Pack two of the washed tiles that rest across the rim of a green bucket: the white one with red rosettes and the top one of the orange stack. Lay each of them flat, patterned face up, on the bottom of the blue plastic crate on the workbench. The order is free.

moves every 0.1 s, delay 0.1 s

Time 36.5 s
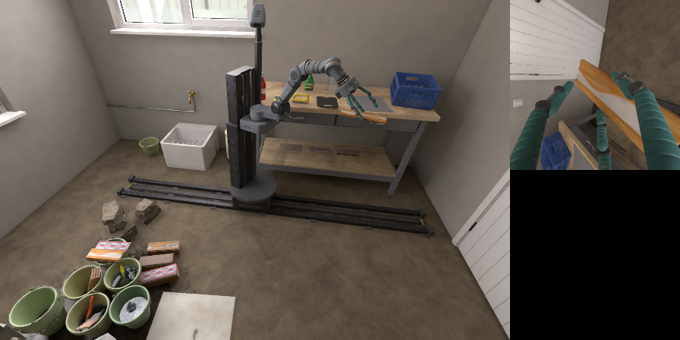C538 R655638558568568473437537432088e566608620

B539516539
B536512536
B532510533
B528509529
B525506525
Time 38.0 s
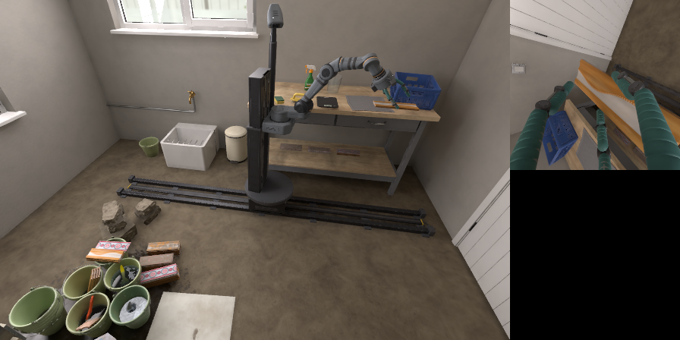C538 R710637591573568490454537419088e612608632

B516502518
B520502521
B524503525
B528503528
B532503532
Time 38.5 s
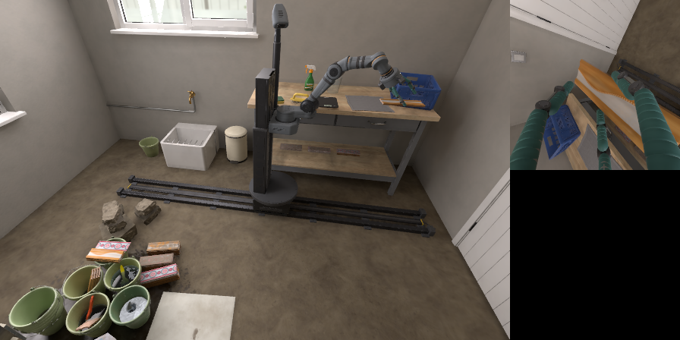C538 R726637604573568496461537416088e624608636

B536502535
B540501538
B544501541
B547499544
B551497547
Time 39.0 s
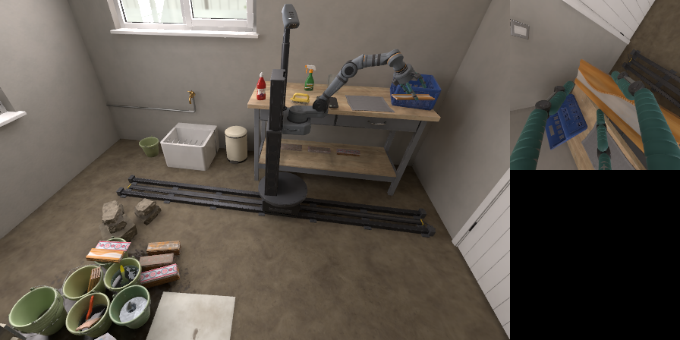C538 R754637628573568507474537411088e648608644

B554495549
B558492551
B561490553
B563487555
B564484556
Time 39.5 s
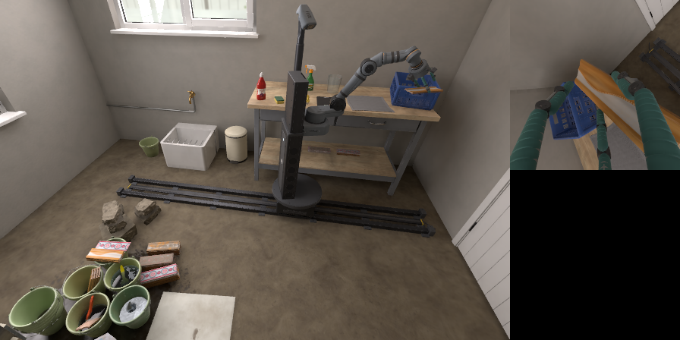C538 R789638660570568521492537407088e680608655

B566481557
B567476558
B567473559
B566470560
B565466560
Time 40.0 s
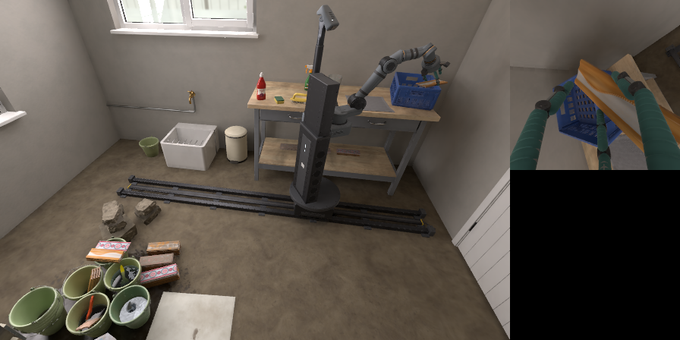C538 R821638696564568536512537408088e716608668

B563464560
B561462559
B558459558
B555457558
B552456557
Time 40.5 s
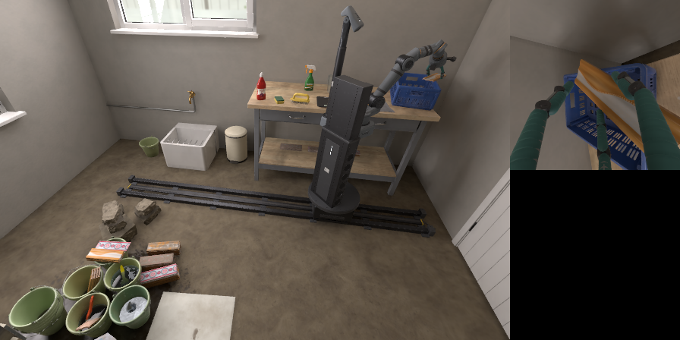C538 R845638730554568549533537413088e749608680

B548455555
B544455553
B540456551
B536457549
B532458547
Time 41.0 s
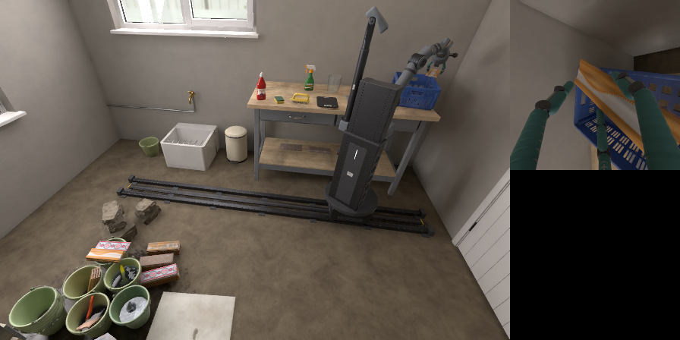C538 R857638757542568560551537422088e774608689

B529460545
B525462542
B521464538
B518468535
B516471532
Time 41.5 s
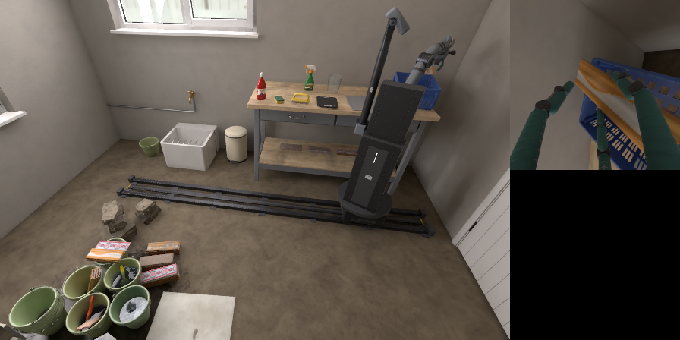C538 R861638775532568566563537431088e791608695

B513474529
B511477525
B509480521
B506483518
B505487514
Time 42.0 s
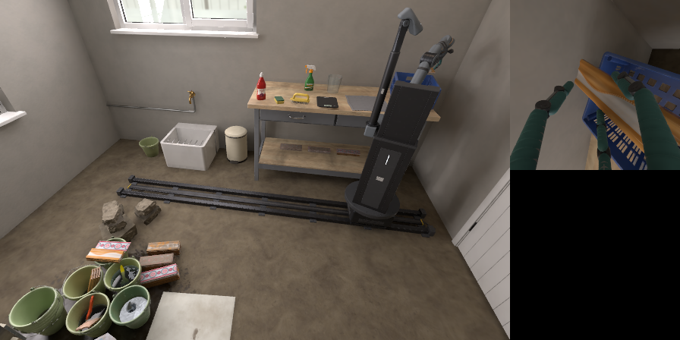C538 R860638785525568569569537438088e799608698

B504492510
B502495506
hold
hold
hold
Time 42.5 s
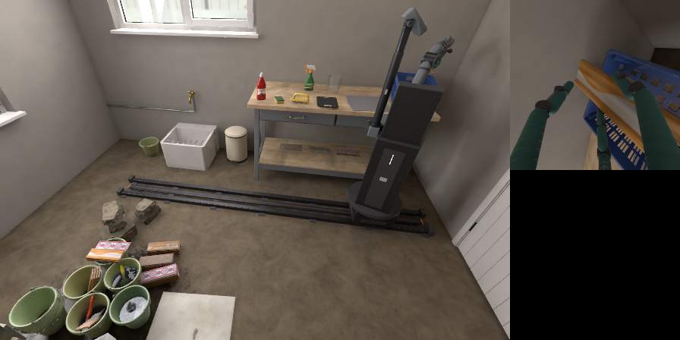C538 R859637787524568569571537440088e801608699

hold
hold
R499500498
R493504490
R486510480500499500500
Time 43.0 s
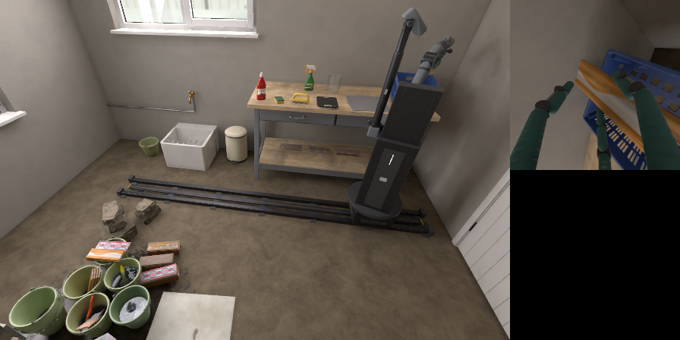C538 R859638786524568570571537440088e801608699

R480519472
R480529472499499500500
R487541483
R495549494
R499552499
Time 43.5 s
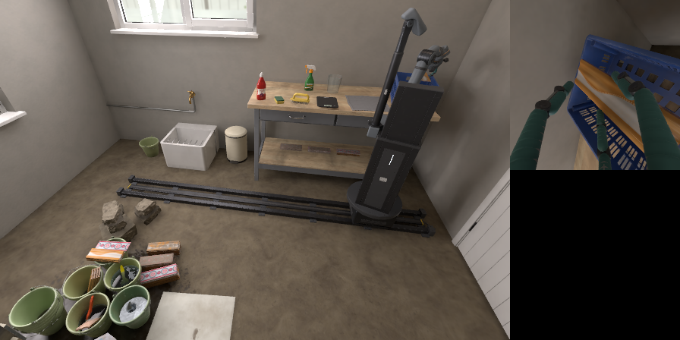C538 R851654775524567570572537441088e787602688

R499550499499499501500
R498548499
R499547499
R499543499
R499536499
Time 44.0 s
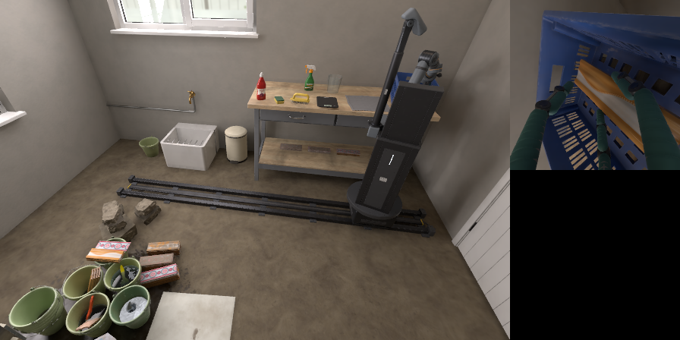C538 R851681775523568570572537441088e791604692

R499528499
R498521499
R499511499
hold
hold
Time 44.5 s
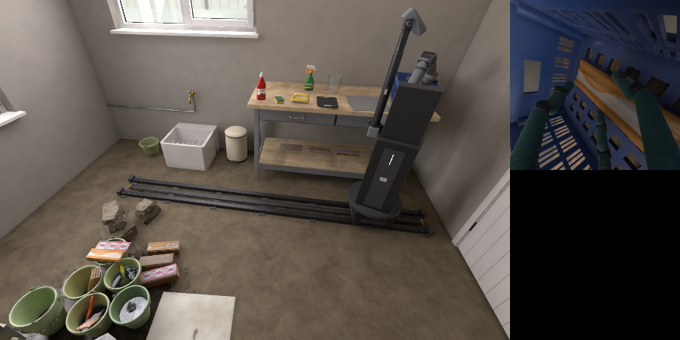C538 R851693775524569568572535440088e795607697

hold
R501500500
R501502500
R501504500
R500499500500500501500
R501498501502500502500
